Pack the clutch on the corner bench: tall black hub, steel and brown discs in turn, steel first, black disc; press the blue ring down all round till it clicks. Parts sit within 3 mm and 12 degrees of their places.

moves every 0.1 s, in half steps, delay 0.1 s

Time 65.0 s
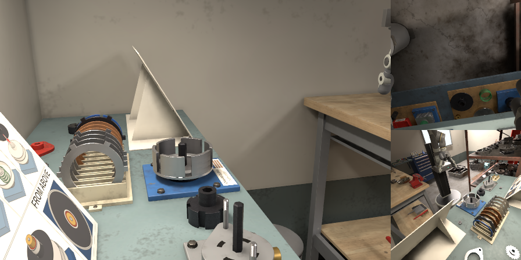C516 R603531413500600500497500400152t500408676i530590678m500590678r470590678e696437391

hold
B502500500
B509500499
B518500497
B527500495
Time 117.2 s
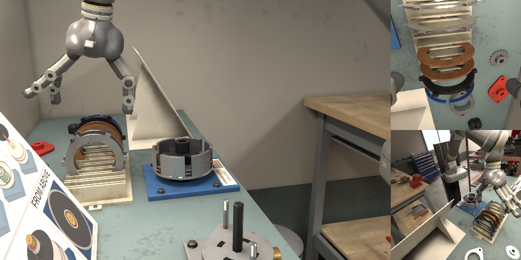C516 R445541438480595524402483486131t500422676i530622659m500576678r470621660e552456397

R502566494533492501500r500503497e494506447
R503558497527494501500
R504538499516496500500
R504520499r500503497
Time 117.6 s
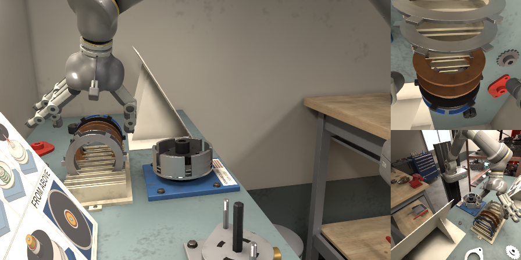C516 R445551438478590538403485479131t500422676i530622659m500576678r470620661e551457388

hold
R501504502r500503497
Rr500503497
Rr500503497
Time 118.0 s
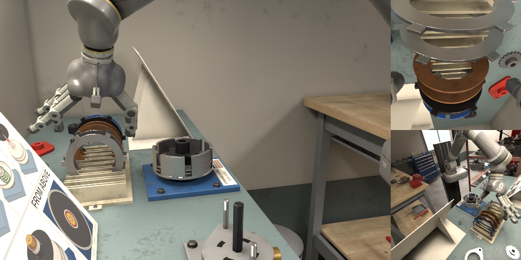C516 R445552438478590539403485479131t500422676i530622659m500576678r470618663e551457388

R500502500t500501500i500503498r500506494
R500514500t500504501i500502498m500495501r500506495
R500530500t500502500i500502498m500498500r500507494
R500544500502500499500t500503501i500499500m500494501r500505495
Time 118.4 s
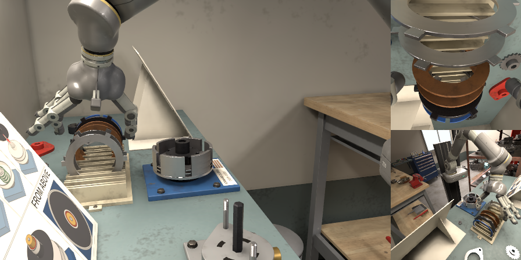C516 R445556438478590539403485479127t500424676i530624658m500573679r470621660e550458388

R500548500t500502499i500501499m500498499r500504497
R500536500t500510499m500491499
R500518500t500510499m500490499
R502506501t500509500m500488500
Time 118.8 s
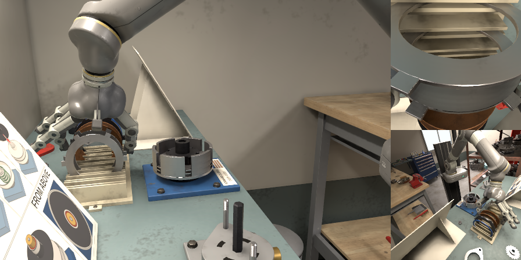C516 R445563438479589540403486479112t500431676i530625657m500566678r470624658e547461387

R500502500t500500501m500498500
Ri500498502m500493501r500498501
Rt500504501i500493506m500487501r500493506
Rt500508501i500493506m500484501r500493506
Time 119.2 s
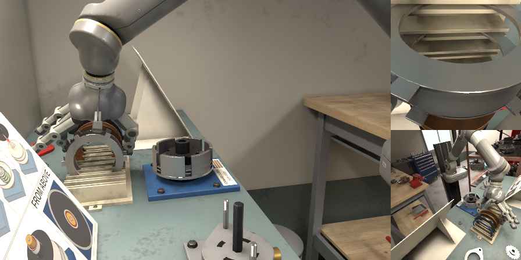C516 R445564438479589540403486479110t500429676i530623658m500563678r470622659e547461387

Ri500492506r500492506
Rt500513501i500492506m500483500r500492506
R500494500i500492506r500492506
R500486500i500492505r500492505
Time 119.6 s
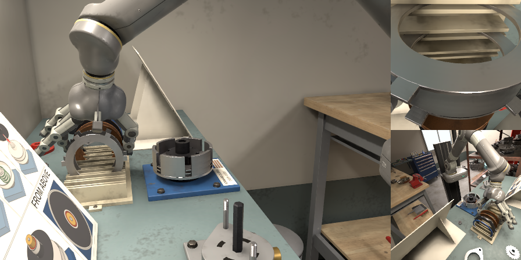C516 R445563438479589539403486479108t500430676i530613666m500562678r470613666e547461387

R500464500i500492505r500492505
R502440501t500512501i500492505r500492505
R502418501i500492505r500492505
R500404500498500501500i500492505r500492504
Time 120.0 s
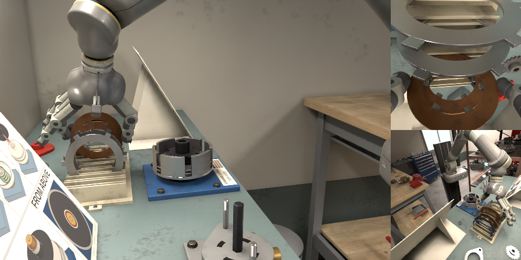C516 R445551438478589540403486479108t500430676i530604672m500562678r470603672e551457388

R502406501487502501500
R505416504480504499500i500496502r500496502
R517442505471506498500r500496502
R531470500465506499500
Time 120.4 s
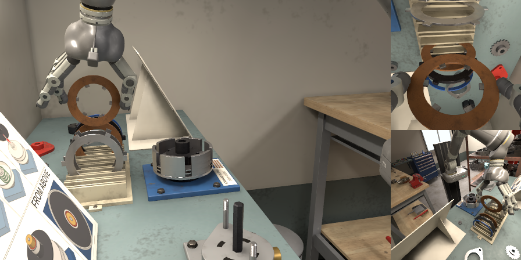C516 R448533438480595524403483485108t500431676i530597676m500562678r470596676e556453394

R542486497463506500500t500511501i500498500
R551496495461508500500
R553500494461508500500i500498501
R553502494461506498500
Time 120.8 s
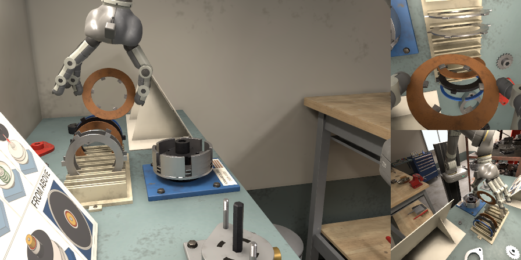C516 R459531436480598497402480495108t500430676i530595676m500562678r470595677e563448402

R555502496461506498500
R555504496461508498500
R555504494461508500500
R555504494463508500500
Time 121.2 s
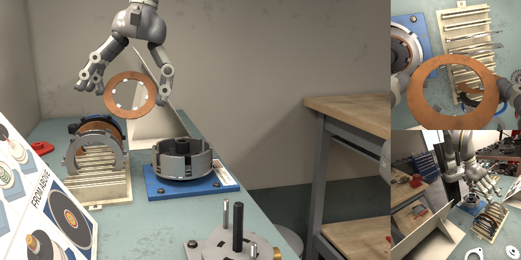C516 R469532435480594474402481505108t500430676i530595677m500562678r470595677e569445409

R555504496463506498500
R553504494461506498500
R553506494461508498500
R555510494461508498500
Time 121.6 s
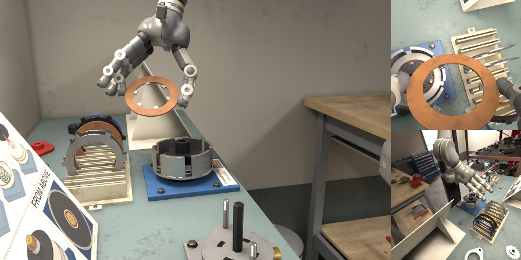C516 R481532433478584450402484515108t500430676i530595677m500562678r470595677e574443415

R555524494461506498500
R551538497461506498500
R542548499463506498500
R532552498463506498500
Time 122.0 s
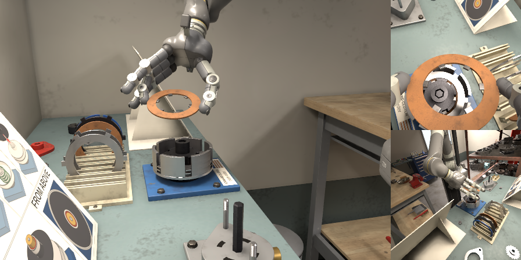C516 R492539432476567430403490524108t500430676i530595677m500562678r470595677e575446423

R519554499463506498500
R508554502465506499500
R501548502471506500500e467544547
R500538500479504501500
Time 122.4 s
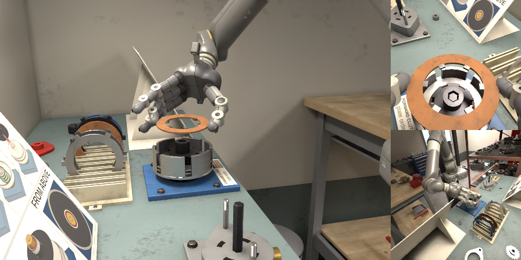C516 R495550432473547416405498530108t500430676i530595677m500562678r470595677e568455435

R502524501488502499500
R502512501
R500504500
hold
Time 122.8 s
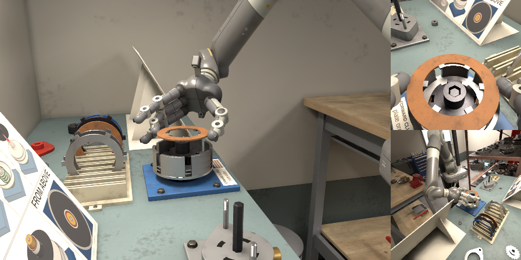C516 R495553432472542414405500531108t500430676i530595677m500562678r470594677e566459438

R500500500
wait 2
R500502500
R498504499502500501500
R498508499
